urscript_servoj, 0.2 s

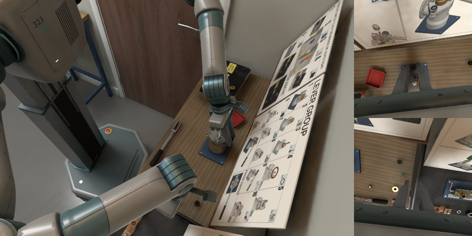R joints 77 52 -86 100 -99 85 -120, 609 -329 166, 0 0 -100, -20 -98 0, 24. L joints 93 7 -120 79 75 -52 71, 733 -28 129, 36 -7 -93, -20 -98 0, 21. Torso joints 847. Base. Camera 661 -497 903, -16 54 -83, 96 29 0
servoj([1.3456, 0.9007, -1.4973, 1.7373, -1.7282, 1.4880, -2.0976]) # right
rq_move(207) # right
servoj([1.6184, 0.1194, -2.0864, 1.3833, 1.3151, -0.9116, 1.2396]) # left
rq_move(214) # left
set_torso([0.847])
set_base([0.000, 0.000, 0.0000])

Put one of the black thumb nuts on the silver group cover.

servoj([1.6035, 0.1173, -2.0909, 1.3749, 1.3016, -0.9035, 1.2437]) # left
rq_move(231) # left
set_base([0.000, 0.000, -0.0002])
